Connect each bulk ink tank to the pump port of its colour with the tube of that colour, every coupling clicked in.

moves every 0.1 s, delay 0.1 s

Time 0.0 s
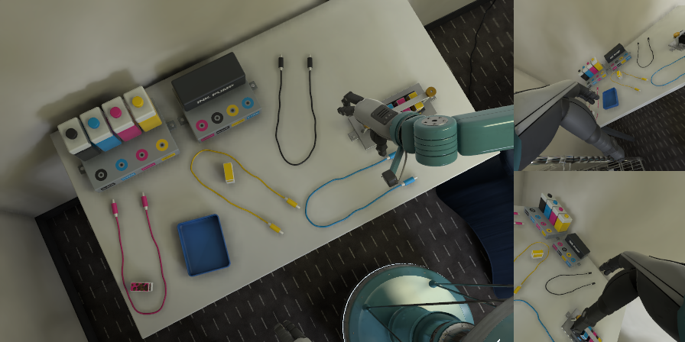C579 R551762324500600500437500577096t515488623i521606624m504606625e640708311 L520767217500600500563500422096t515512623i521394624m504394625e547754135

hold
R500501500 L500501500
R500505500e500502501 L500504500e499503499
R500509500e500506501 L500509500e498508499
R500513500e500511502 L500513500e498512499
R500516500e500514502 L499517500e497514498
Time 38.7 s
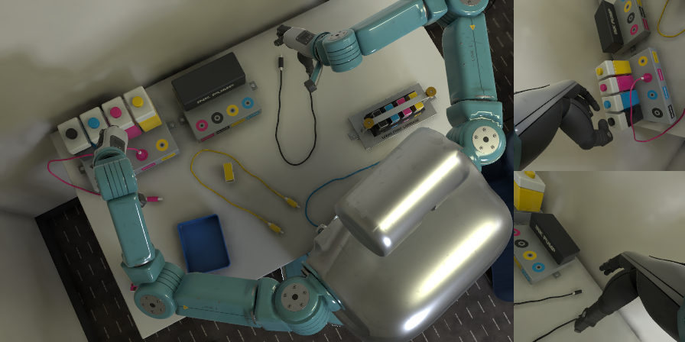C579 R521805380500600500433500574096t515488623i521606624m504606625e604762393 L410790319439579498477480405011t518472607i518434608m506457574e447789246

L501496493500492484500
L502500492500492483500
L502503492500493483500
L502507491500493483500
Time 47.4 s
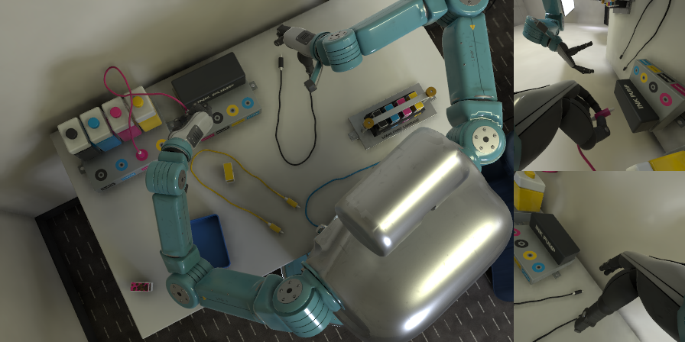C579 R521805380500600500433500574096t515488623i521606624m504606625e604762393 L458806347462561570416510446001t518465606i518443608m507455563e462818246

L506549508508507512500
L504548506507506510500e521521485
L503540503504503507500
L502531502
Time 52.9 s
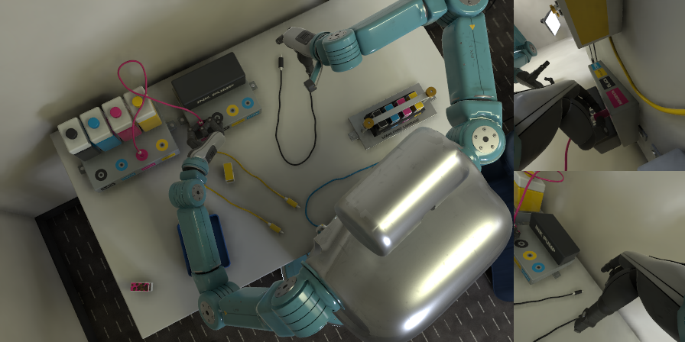C579 R521805380500600500433500574072t515488623i515605624m506544577e604762393 L460838350459539583411505454001t516465606i518443608m507455563e477831234

hold
hold
L500500500500500500500
hold
hold
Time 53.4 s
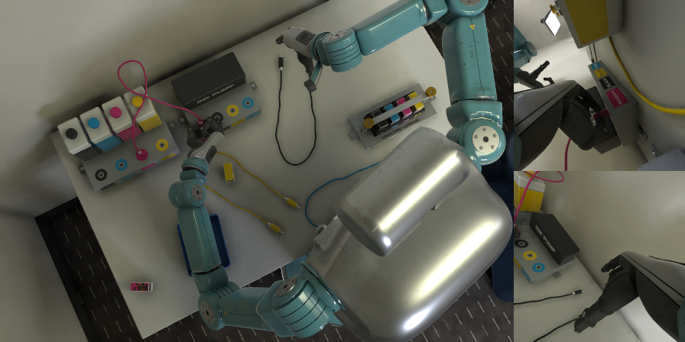C579 R521805380500600500433500574072t515488623i515605624m506543575e604762393 L460838350459539583411505454001t516464606i518443608m507455563e477831234

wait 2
R500497501497505499500t500505502i500490502 Lt502485491i503515491
R500493502494509498500t500510502i500484501 Lt500499499i500502499
R500489502493512498500t500511501i500484497 Lt500501500i500499500
R500487502492514498500t500511500i500488491 Lt500502500
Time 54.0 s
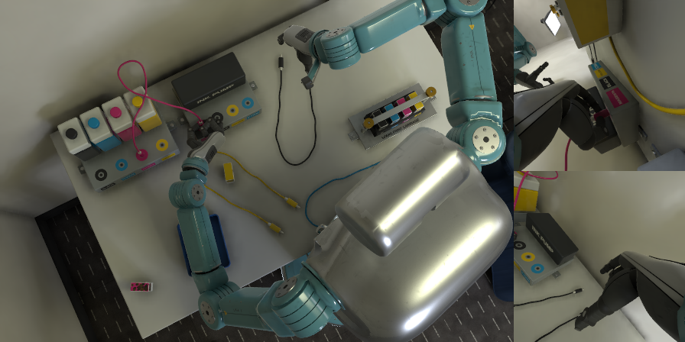C579 R521803380501600494440506580059t515494625i515593625m506543575e602761393 L460838350459539583411505454001t516465606i518442609m507455563e477831234

R499485502492515497500t500509496i500489484 L500500500t500502500i500498500
R499482502493516497500t500510491i501489486 Lt501503500i500498499
R499480502494517497500t500513483i501490491 Lt501507500i499493499m500501504
R499479502494517497500t500510485i501490497 Lm500501506
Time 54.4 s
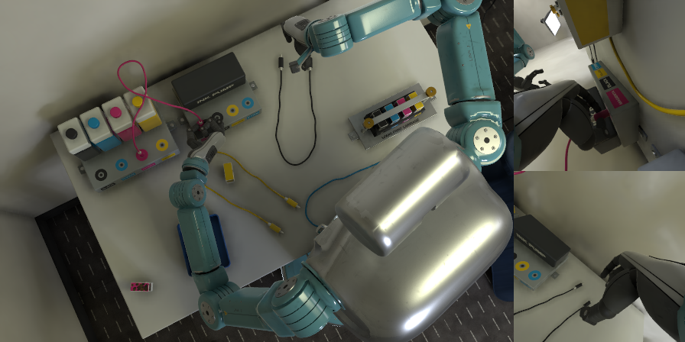C579 R521796381502598482460517590037t516508619i516577609m506543575e597757392 L460838350459539583411505454006t516468606i518439608m507455563e477831234

R498479502495518497500t501511490i501490500e488477493 Lt501502500i499496499
R498480502496518497500t501511496i501495500e489471491 Li500499500m500500506
R499481501497518496500t501510499i500495500e491470489 Lm500500505
R499482501498518496500t500504500i500497499m500500499e491469487 L501499499m500501505
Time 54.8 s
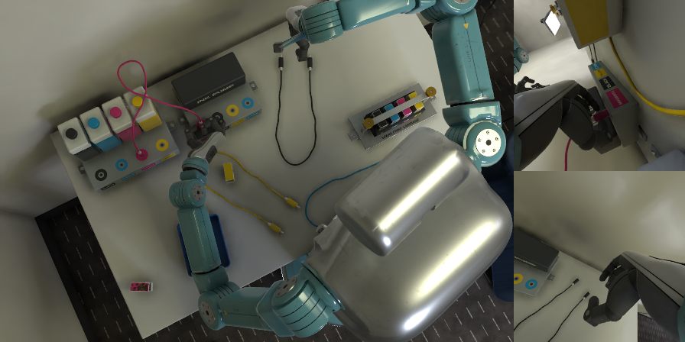C579 R520787381501597475486525596019t517522607i517568608m506543575e592746388 L460838350459539583411505454011t517472606i517434608m507456570e477831234

R499485502499518497500t500506497i502489495m500500497e491473487 L503499496
R498486502500518497500t500498500i500499500m500501500e490482489 L505496491
R499489501501518497500t501502500e486490491 L509491485
R498493501502519497500t501501500i500501501e486492491 L509487482
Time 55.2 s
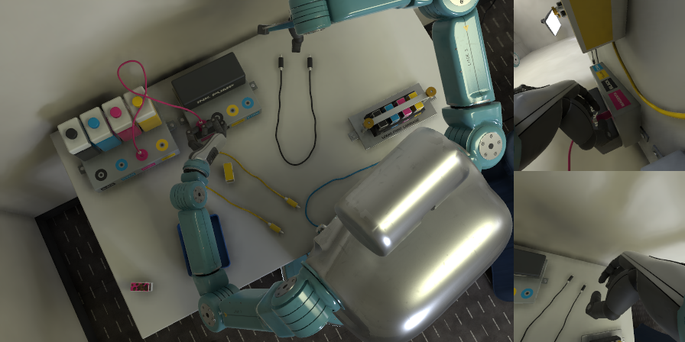C579 R519781382498596473514527595012t517526606i518562606m506543573e587737384 L462836347459539583411505454011t517471606i518434608m507457574e477831230

R498496501503518498500t501511496i502490495m500500498e486494492 L503478484497499501500
R498499501503518498500t500501500i500501500m500499500 L495470488493498503500
R499503501504518498500t500500501 L485465491490495503500
R498507501505518498500m500500502 L477465493489492503500
